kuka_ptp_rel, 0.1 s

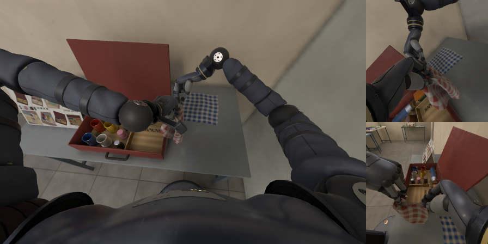R joints 58 27 -52 89 98 -77 -1, 485 -8 318, -52 27 -81, 47 88 0, 0, tips 12 40 125, 21 48 125, 5 50 126, -10 43 56, -22 41 51. L joints 103 32 -111 141 37 -73 99, 401 21 322, 16 -8 -98, -89 42 -18, 0, tips 17 -42 125, 26 -55 126, 4 -49 126, -10 -43 56, -22 -42 51. Torso joints 830. Base. Head -3 58. Camera 119 -4 727, 53 -3 -85, -5 -100 0

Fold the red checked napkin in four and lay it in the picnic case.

R: PTP_REL {A1 0.09, A2 -0.46, A3 -0.14, A4 -0.31, A5 -0.22, A6 0.13, A7 0.09}
L: PTP_REL {A1 0.02, A2 0.26, A3 -0.05, A4 0.07, A5 -0.04, A6 0.12, A7 -0.15}
SET_base({forward 0.0, left 0.0, turn_left -0.05})
